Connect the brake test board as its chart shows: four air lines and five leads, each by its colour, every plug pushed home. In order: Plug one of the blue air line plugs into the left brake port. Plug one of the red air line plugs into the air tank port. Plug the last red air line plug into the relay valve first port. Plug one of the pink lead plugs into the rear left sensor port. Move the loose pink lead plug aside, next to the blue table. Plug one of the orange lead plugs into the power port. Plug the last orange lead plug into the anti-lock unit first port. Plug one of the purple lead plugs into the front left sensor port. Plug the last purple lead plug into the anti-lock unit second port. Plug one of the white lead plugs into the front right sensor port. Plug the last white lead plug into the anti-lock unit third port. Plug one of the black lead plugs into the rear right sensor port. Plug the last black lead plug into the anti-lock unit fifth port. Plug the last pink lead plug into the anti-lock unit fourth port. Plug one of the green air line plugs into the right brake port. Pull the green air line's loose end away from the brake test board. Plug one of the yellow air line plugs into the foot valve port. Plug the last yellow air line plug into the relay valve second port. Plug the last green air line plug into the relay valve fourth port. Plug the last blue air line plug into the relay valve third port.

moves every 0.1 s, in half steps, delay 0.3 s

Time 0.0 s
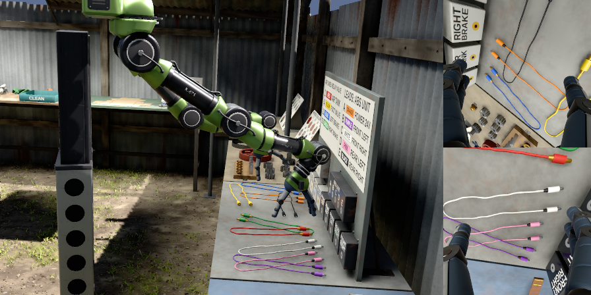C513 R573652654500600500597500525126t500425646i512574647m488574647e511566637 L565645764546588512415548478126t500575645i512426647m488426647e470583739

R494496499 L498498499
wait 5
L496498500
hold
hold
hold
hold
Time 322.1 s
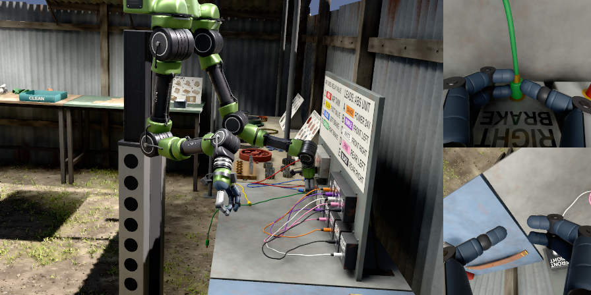C513 R513639611524596489542500591025t500479630i512520631m488520631e443601689 L611673764514599497515501599006t500512627i512489630m488488631e520595773

hold
hold
hold
L497498501
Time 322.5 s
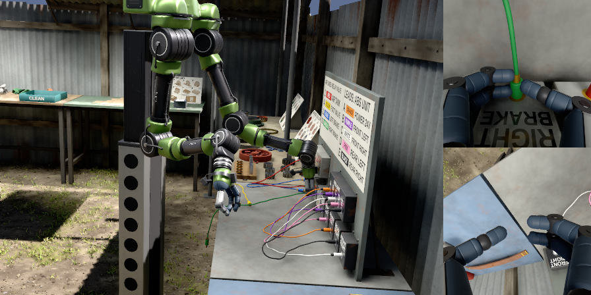C513 R513639611524596489542500591025t500479630i512520631m488520631e443601689 L611673764514599497515501599006t500512627i512489630m488488631e520595773

hold
hold
hold
R506504525500496500500 Li500513492m500515491
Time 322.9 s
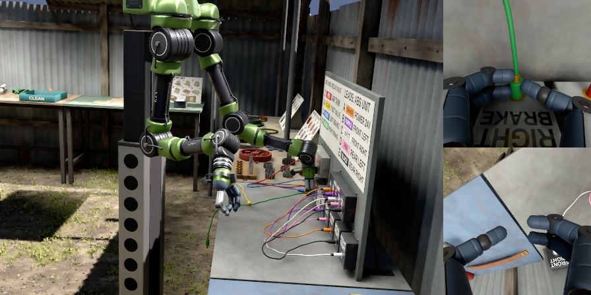C513 R513639611524596489542500591025t500479630i512520631m488520631e443601689 L611673764514599497515500599006t500512627i512489630m488488631e520595773

R515510552500492500500 L494496501t500491494i500507495m500508494
R527518590500486500500 L478482501t500502500i500497499m500498498
R535522614500480500500 L460464501t500509502i500492500m500493500
R540526633502478501500 L433440501499498497500t500510503i500491501m500492500
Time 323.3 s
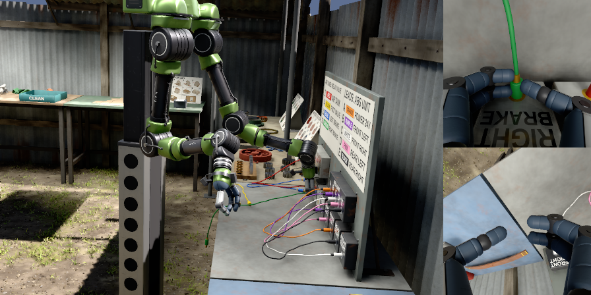C513 R514639612524596489542500591025t500479630i512520631m488520631e442601689 L611673764514599497515500599006t500512627i512489630m488488631e520595773

R543526640502476501500 L418422503500498496500
R544528642502476501500 L407406506500498496500t500503501m500497500
R545530643502476501500 L405398512500498496500i500499500m500499500
R547530644502476501500 L406402534499496494500
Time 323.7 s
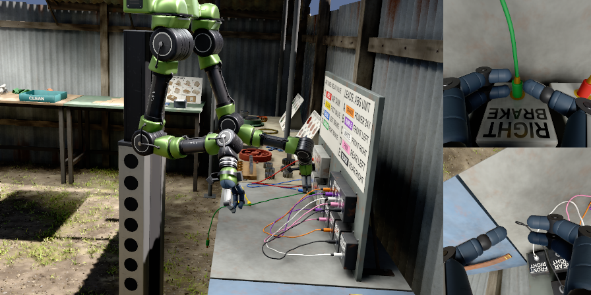C513 R520643629524597491533501594025t500479630i512520631m488520631e434600689 L605669764514599497515500599018t500518628i512483630m488483630e514598775

R549530645502476501500 L408412561499496494500
R547530644502476501500 L416430594500496493500
R547530644502476501500 L425446618500496493500
R546528646503476502500 L437462633500496493500
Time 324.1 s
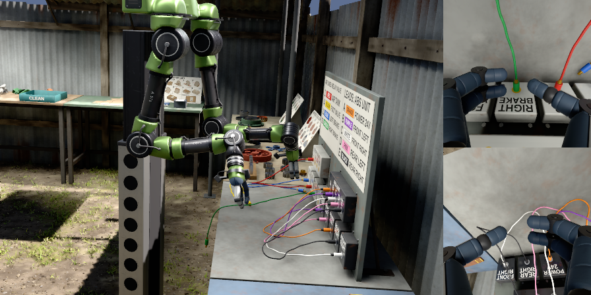C513 R527648654524597494520501598025t500479630i512520631m488520631e431599679 L590652767518598498514500599024t500521629i512480631m488480630e497602780

R546528646503474502500 L444474639500496496500
R549528645503474502500 L452482638501496494500
R549530645502476501500 L457484631501496494500
R549530645502476501500 L463486609
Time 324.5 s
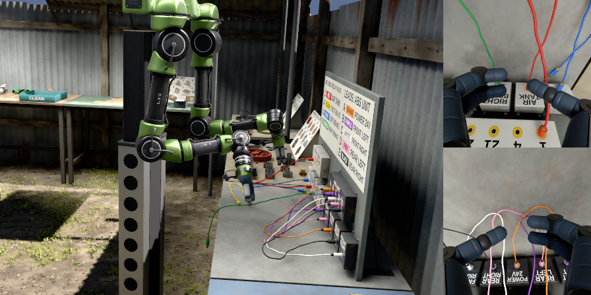C513 R536653678524597497506502600025t500479630i512520631m488520631e440601673 L577642784522597497511501599024t500521629i512480631m488480630e480603786

R547530644502476501500 L469490584502498497500
R545528643502476501500 L480494551
R545528643502476501500
R546530642502476501500
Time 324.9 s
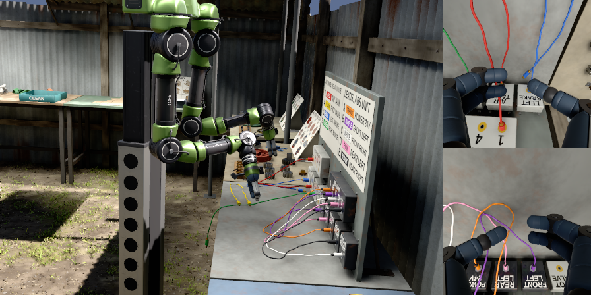C513 R544658703523597501492501600025t500479630i512520631m488520631e455603677 L570639807525597497509501600024t500521629i512480631m488480630e470602783

R547532640502476501500
R549538637502476501500
R550544632502476501500
R549556615502478501500
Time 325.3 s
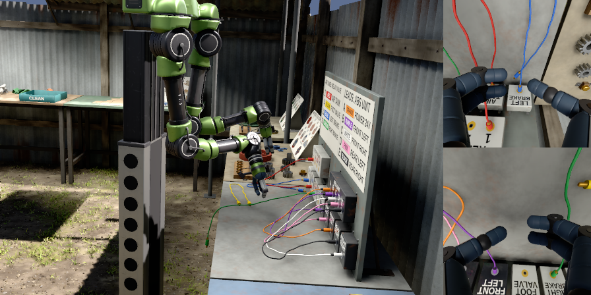C513 R553664727522597504478501597025t500479630i512520631m488520631e469601689 L568639813526597498509500600024t500521629i512480631m488480630e468601782

R546564592502482501500
R538564556502488501500
R528556527
R516538505
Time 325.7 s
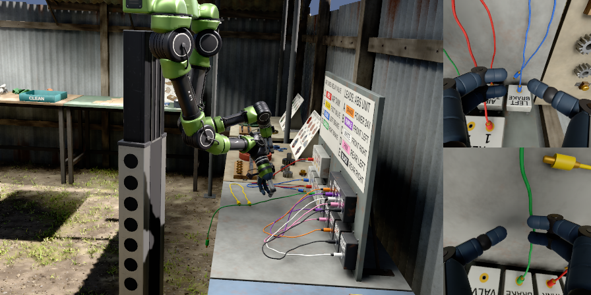C513 R562672750520598507464501593025t500479630i512520631m488520631e484594705 L568639813526597498509500600024t500521629i512480631m488480630e468601782

hold
hold
hold
hold
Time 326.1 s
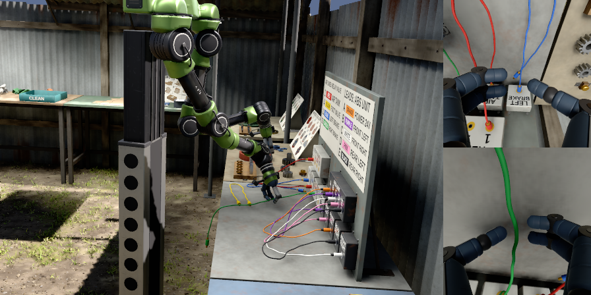C513 R568682758519598508459500591025t500479630i512520631m488520631e496585717 L568639813526597498509500600024t500521629i512480631m488480630e468601782

hold
hold
hold
R495498497
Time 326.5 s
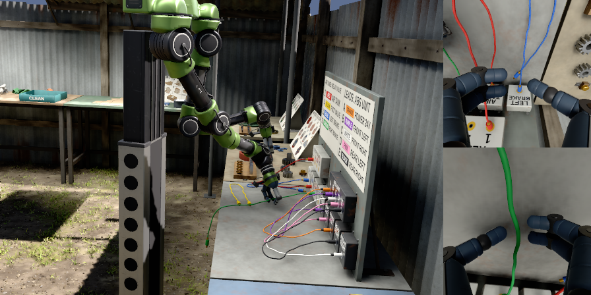C513 R568682758520598508459500591025t500479630i512520631m488520631e496584717 L568639813526597498509500600024t500521629i512480631m488480630e468601782

hold
hold
hold
hold
Rt500499507i500491503m500491503
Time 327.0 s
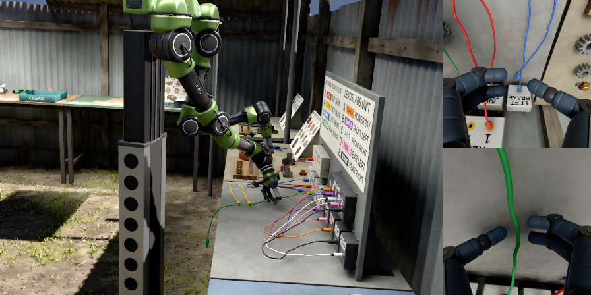C513 R568682758519598509459500591025t500479630i512520631m488520631e496584717 L568639813526597498509500600024t500521629i512480631m488480630e468601782

Rt500501507
Rt500499507i500484491m500484491
Rt500495507i500484490m500484490
Rt500492507i500485489m500485489
Rt500490506i500487488m500487488
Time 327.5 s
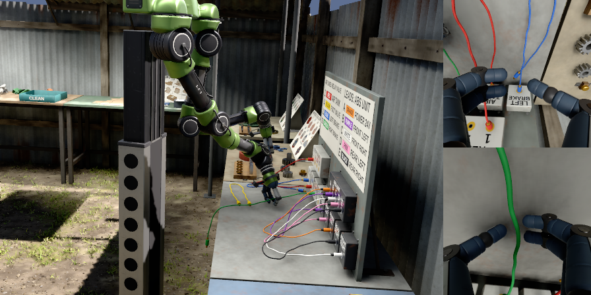C513 R568682758519598508459500591018t500478636i512513634m488514634e496584717 L568639813526597498509500600024t500521629i512480631m488480630e468601782

Rt500492504i500488487m500488487
Ri500489487m500489487
Rt500498501i500490486m500490486
Ri500491488m500491488
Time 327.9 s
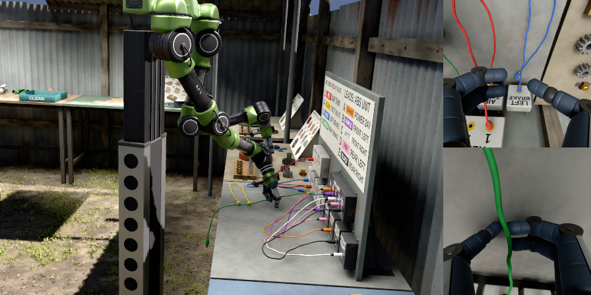C513 R568682758519598508459500591009t500469644i512495619m488495619e496584717 L568639813526597498509500600024t500521629i512480631m488480630e468601782

Ri500492489m500492489
Ri500494493m500494493
hold
hold
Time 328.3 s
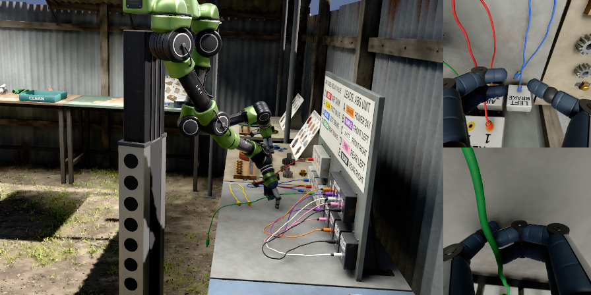C513 R568682758519598508459500591000t500466645i512483603m488484603e496584717 L568639813526597498509500600024t500521629i512480631m488480630e468601782

hold
Rm500499499
Rt500512500
Rt500518500
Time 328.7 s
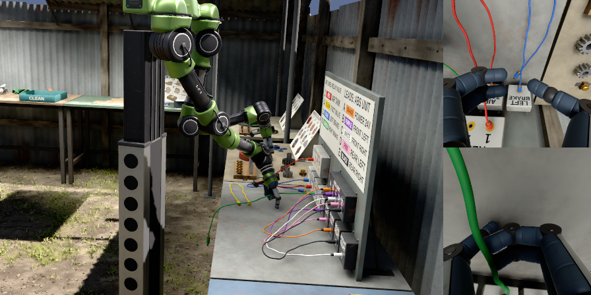C513 R568682758519598508459500591000t500466645i512479598m488479598e496584717 L568639813526597498509500600024t500521629i512480631m488480630e468601782

Rt500521498
Rt500521496
Rt500521494
Rt500516495
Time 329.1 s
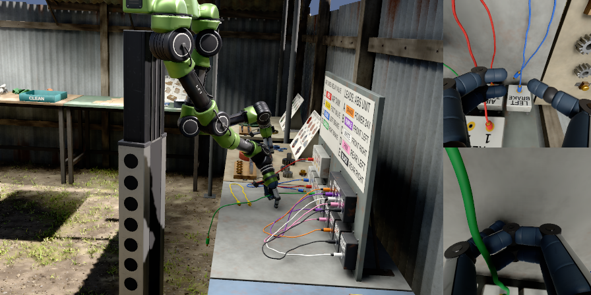C513 R568682758519598508459500591000t500479646i512479598m488478598e496584717 L568639813526597498509500600024t500521629i512480631m488480630e468601782

Rt500509497
Rt500503499
hold
hold
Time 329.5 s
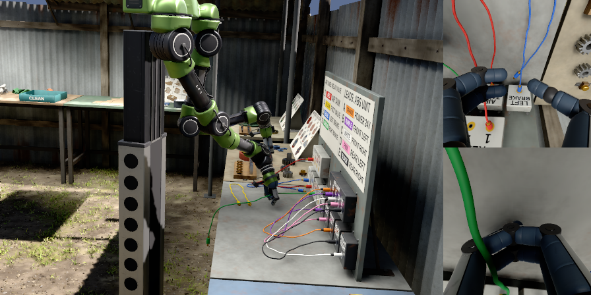C513 R568682758519598508459500591000t500501640i512479598m488479598e496584717 L568639813526597498509500600024t500521629i512480631m488480630e468601782

hold
hold
hold
hold
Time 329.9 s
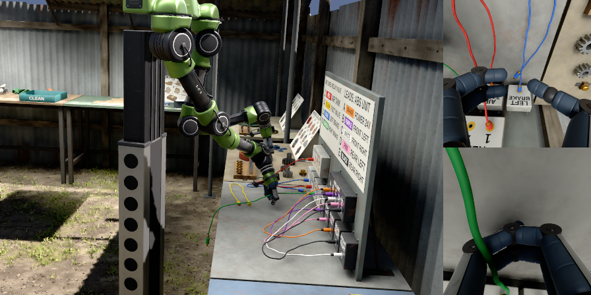C513 R568682758519598508459500591000t500501640i512479598m488479598e496584717 L568639813526597498509500600024t500521629i512480631m488480630e468601782

hold
hold
R489492491500496500500
R480486483500492500500
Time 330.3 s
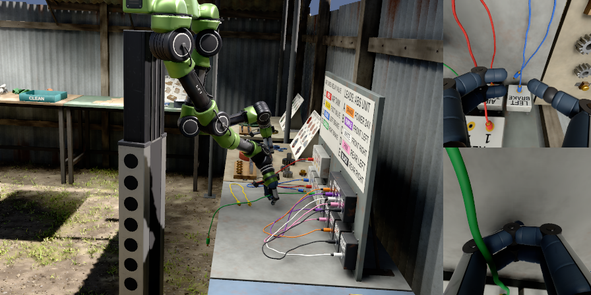C513 R568682758519598508459500591000t500501640i512479598m488479598e496584717 L568639813526597498509500600024t500521629i512480631m488480630e468601782

R471478475500486500500
R467470470500484500500
R463464468501484498500
R462460467501484498500
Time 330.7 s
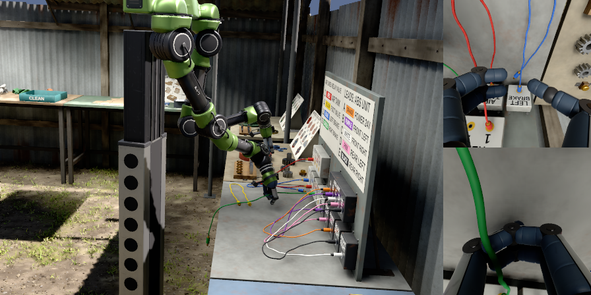C513 R566681756519598509457500590000t500501640i512479598m488479598e493587714 L568639813526597498509500600024t500521629i512480631m488480630e468601782

R459454468502484497500
R457450466502484497500
R455444467502484497500
R451438465502482497500
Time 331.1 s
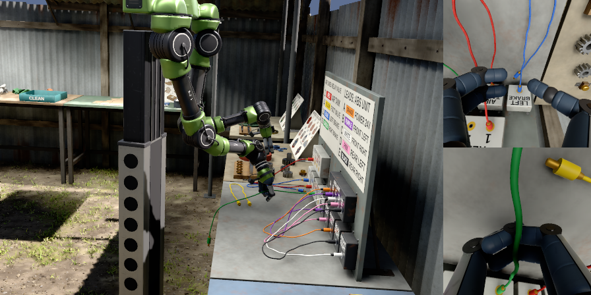C513 R560675751518598511448500586000t500501640i512479598m488479598e482595704 L568639813526597498509500600024t500521629i512480631m488480630e468601782

R449434464503482495500
R449430461503480495500
R450430459503480495500
R451430458503480495500
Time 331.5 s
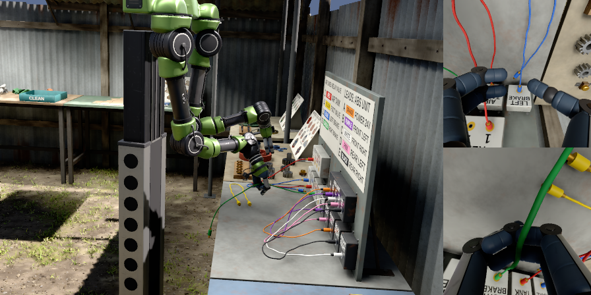C513 R553666746519597514440500580000t500501640i512479598m488479598e471600693 L568639813526597498509500600024t500521629i512480631m488480630e468601782

R451432453505486496500
R451432451505492496500
R450434448506496494500
R451436446504498493500
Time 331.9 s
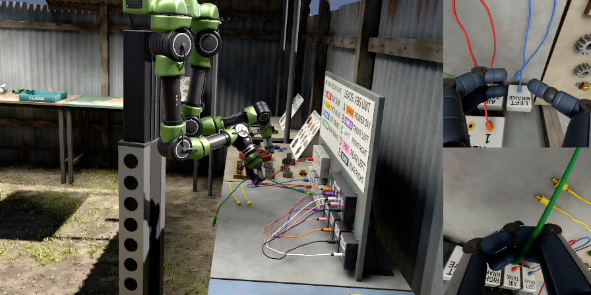C513 R545654739520596518431500572000t500501640i512479598m488479598e461602683 L568639813526597498509500600024t500521629i512480631m488480630e468601782

R452438444504500493500
R456440442506500494500
R458444439506500494500
R459448433506500494500
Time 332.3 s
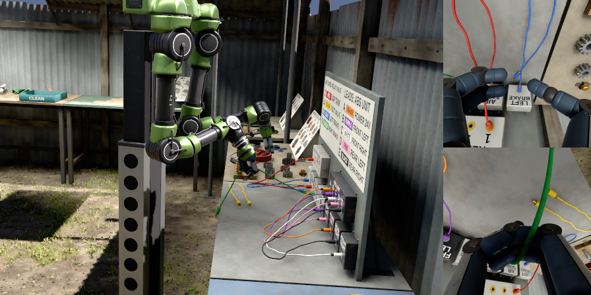C513 R537643731522595522429500571000t500501640i512479598m488479598e451602673 L568639813526597498509500600024t500521629i512480631m488480630e468601782

R461456426
R466464418503498495500
R471478409501494498500
R480492403497488501500
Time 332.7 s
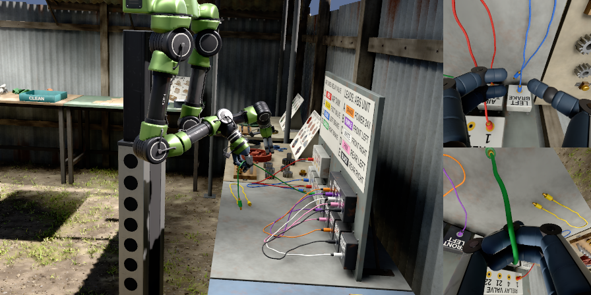C513 R530634720525594525429500571000t500501640i512479598m488479598e441601665 L568639813526597498509500600024t500521629i512480631m488480630e468601782

R489508399495486504500
R498524400493484503500
R506538403492484505500
R511548406492482505500
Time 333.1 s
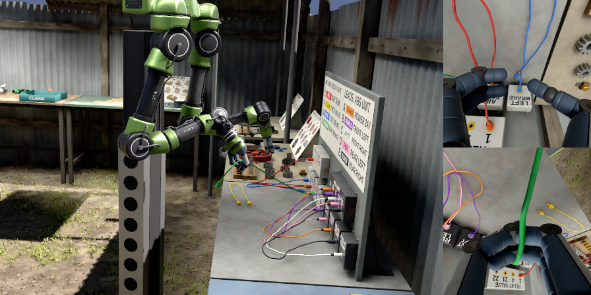C513 R526631705524594526426500567000t500501640i512479598m488479598e427597661 L568638813526597498509500600024t500521629i512480631m488480630e469601782

R517556412492482505500
R517566419493484503500
R519574432492486502500
R519580443492486502500
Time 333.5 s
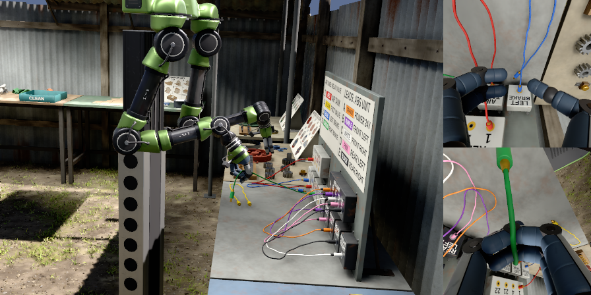C513 R527637688518595525420500559000t500501640i512479598m488479598e418595671 L568638813526597498509500600024t500521629i512480631m488480630e468601782

R519584458491488504500
R519584469491492504500
R516586482492494505500
R517584492493494503500
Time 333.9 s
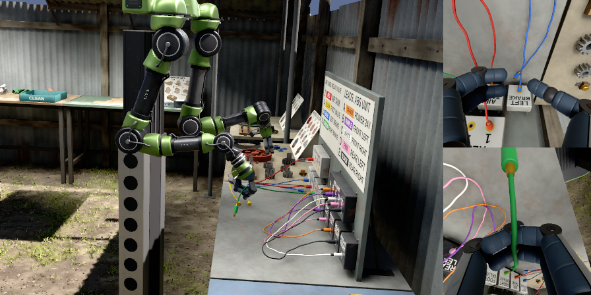C513 R530650677514597522414500552000t500501640i512479598m488479598e421596680 L568639813526597498509500600024t500521629i512480631m488480630e468601782

R516584501493494503500
R517580506492496502500
R514576508492496502500
R513564510493496503500
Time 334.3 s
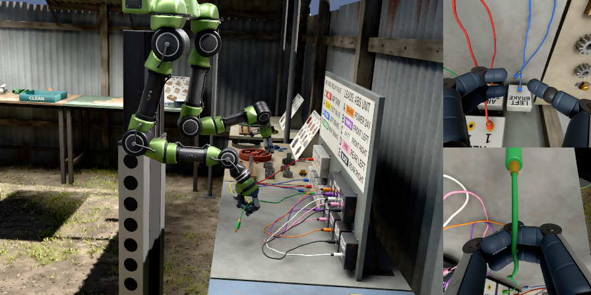C513 R534665674510598518412500548000t500501640i512479598m488479598e427598681 L568639813526597498509500600024t500521629i512480631m488480630e468601782

R507542507
R502520504
hold
R497500501
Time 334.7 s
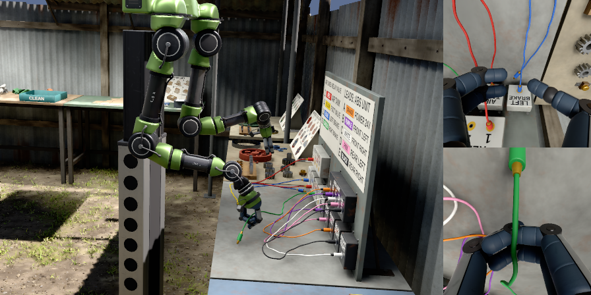C513 R536678675508599514411500546000t500501640i512479598m488479598e432600679 L568639813526597498509500600024t500521629i512480631m488480630e468601782

hold
hold
Rt500491490i500526530m500526530
Rt500482490i500537532m500534528
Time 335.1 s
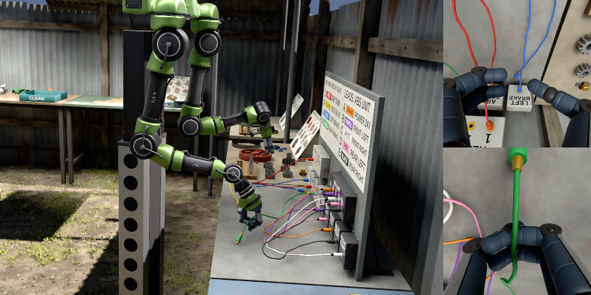C513 R537679675507599514411500546000t500501640i512479598m488479598e434600679 L568639813526597498509500600024t500521629i512480631m488480630e468601782

Rt500475492i500542527m500541527
Rt500474497i500536514m500538514
Rt500472511i500534517m500536519
Rt500479513i500521514m500522515
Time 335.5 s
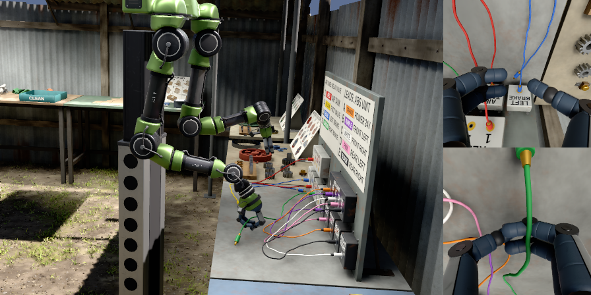C513 R537679675507599514411500546000t500489632i512501623m488500621e434600679 L568639813526597498509500600024t500521629i512480631m488480630e468601782

hold
Rt500495504i500506504m500506504
hold
hold
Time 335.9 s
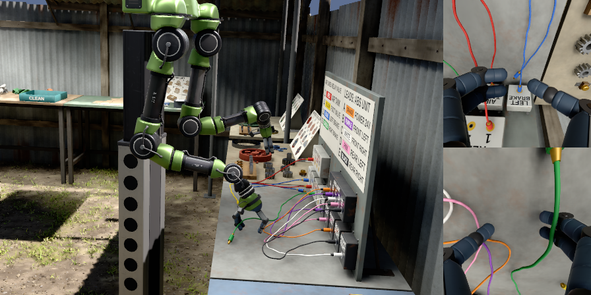C513 R537679675507599514411500546063t500459642i512538643m488539642e434600679 L568639813526597498509500600024t500521629i512480631m488480630e468601782

R497486501
R492462502
R487438506
R484420507
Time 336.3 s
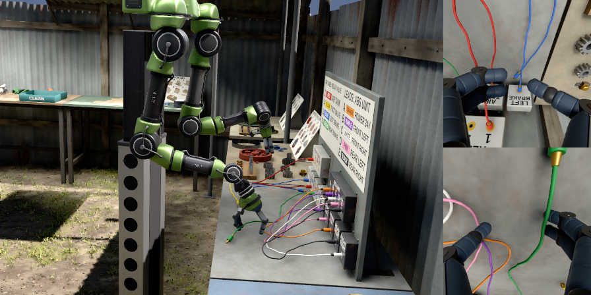C513 R537679675507599514411500546070t500456644i512543645m488543645e434600679 L568639813526597498509500600024t500521629i512480631m488480630e468601782

R484416507
R484420507
R487440506
R492464505
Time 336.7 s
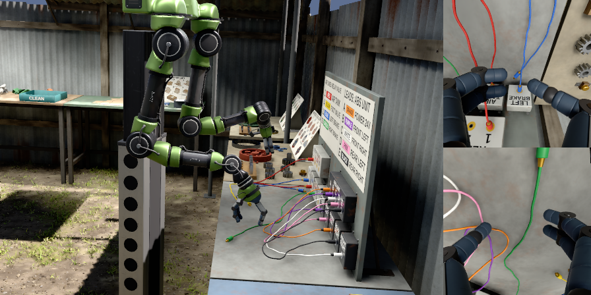C513 R535669676508599514411500546070t500456644i512543645m488543645e430599679 L568639813526597498509500600024t500521629i512480631m488480630e468601782

R496486502500500500500
hold
hold
hold
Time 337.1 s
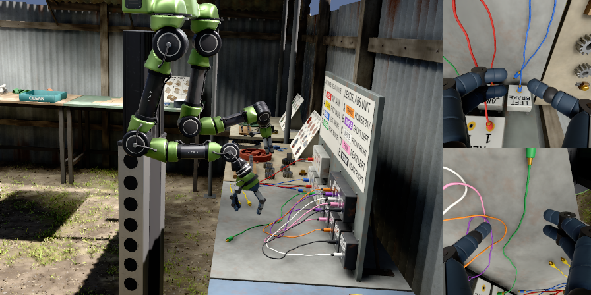C513 R533659677507599514411500546070t500456644i512543645m488543645e427598678 L568638813526597498509500600024t500521629i512480631m488480630e468601782

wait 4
R500500500 L492508479500510500500
L482518453501522503500
L469530422500540507500
R497500501 L456536400499552509500
L440542388501564510500
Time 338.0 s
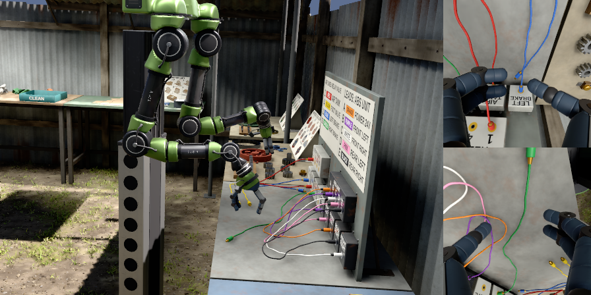C513 R533659677508599514411500546070t500456644i512543645m488543645e427598678 L567639811526597497512500599024t500521629i512480631m488480630e468601782

L431546384501570510500
L422550386502574508500
L419552391500578507500
L414558395501584506500
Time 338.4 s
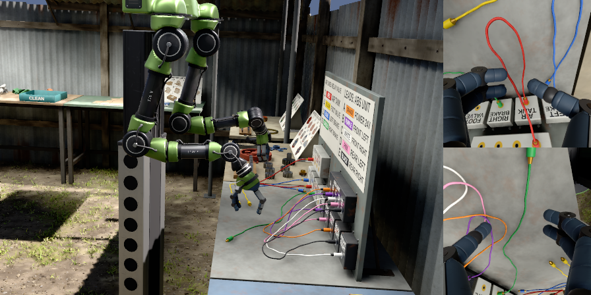C513 R533659677508599514411500546070t500456644i512543645m488543645e427598678 L560646795518598492541500591024t500521629i512480631m488480630e458599784

L413562401502588504500
L413570406502592501500
L414574411499592497500
L425576428498580496500
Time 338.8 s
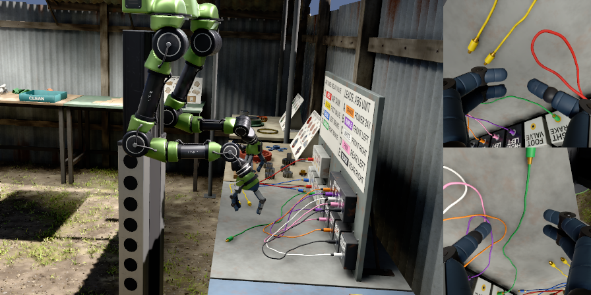C513 R533659677508599514411500546070t500456644i512543645m488543645e427598678 L546655776509599487578501563024t500521629i512480631m488480630e446594795

L441572447498564496500
L465568469497540498500
L483560485
L494540494
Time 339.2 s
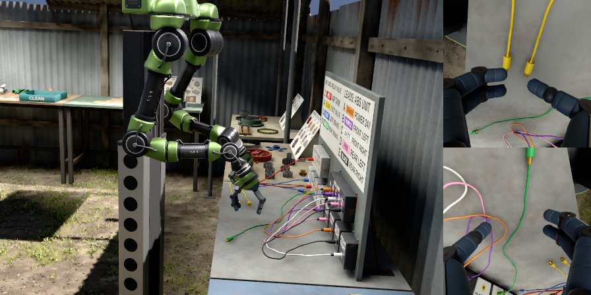C513 R533659677508599514411500546070t500456644i512543645m488543645e427598678 L532667762503599486599500517024t500521629i512480631m488480630e442589810

hold
hold
hold
hold
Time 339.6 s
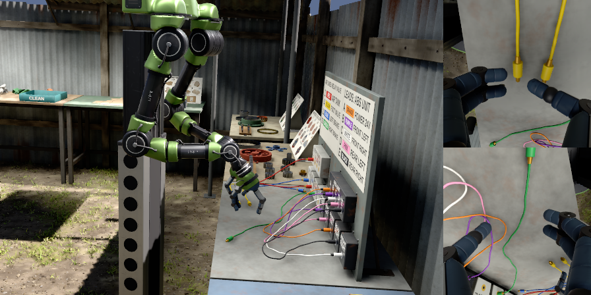C513 R533659677508599514411500546070t500456644i512543645m488543645e427598678 L529677759501599484600499504024t500521629i512480631m488480630e444589812

hold
L500520500500496500500
L501540503502494501500
L501554503
L502552504
L501536503500498500500
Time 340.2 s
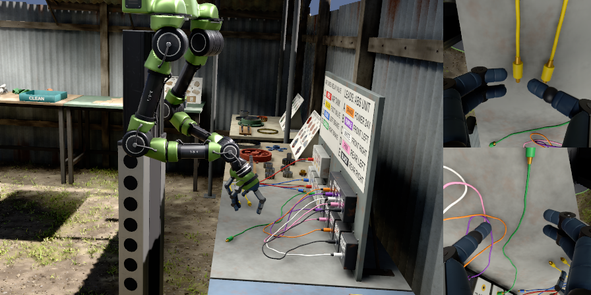C513 R533659677508599514411500546070t500456644i512543645m488543645e427598678 L529678759501599484600499505024t500521629i512480631m488480630e444589812

hold
L500506500
hold
hold
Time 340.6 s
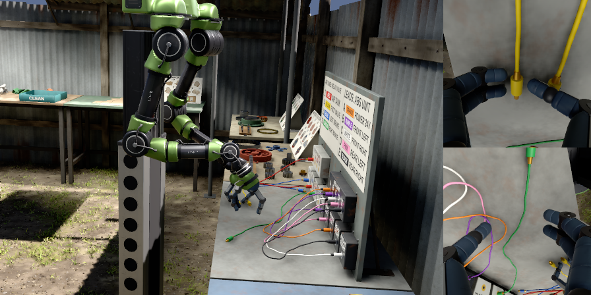C513 R533659677508599514411500546070t500456644i512543645m488543645e427598678 L529686760501599485600500507024t500521629i512480631m488480630e447591810

Lt500496500i500504500m500504500
hold
Lt500496500i500504500m500505500
L497502501t500496501i500504501m500505501
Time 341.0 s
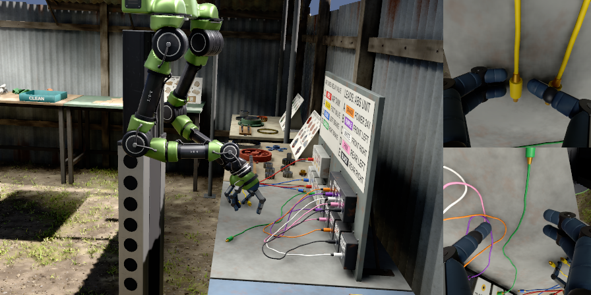C513 R533659677508599514411500546070t500456644i512543645m488543645e427598678 L529687760502599485600499508024t500521629i512480630m488480630e448591810

Lt500496501i500504501
Lt500496501i500504501m500505500
Lt500501500i500505500m500501499
Lt500499500i500501500m500501499
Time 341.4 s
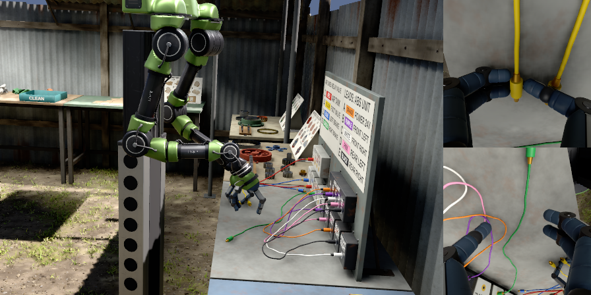C513 R533659677508599514411500546070t500456644i512543645m488543645e427598678 L529687760502599485600499508014t500516629i512485630m488485631e448591810

Lt500492495i500505497m500506496
Lt500485490i500509494m500512493
L499498502t500481486i500513492m500516491
L499474502
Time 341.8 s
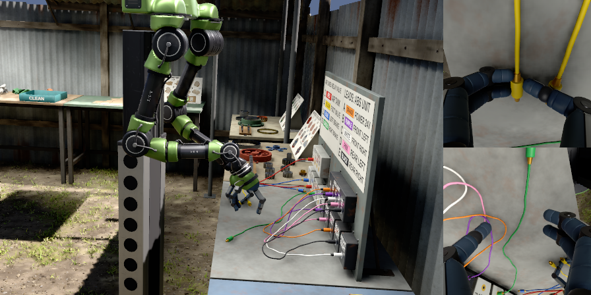C513 R533659677508599514411500546070t500456644i512543645m488543645e427598678 L529687760502599485600499508011t500515629i512488630m488486631e448591810

L499442506500496500500t500483488m500515492
L497406517500486500500t500484489
L493380531500472500500
L489366545500462500500
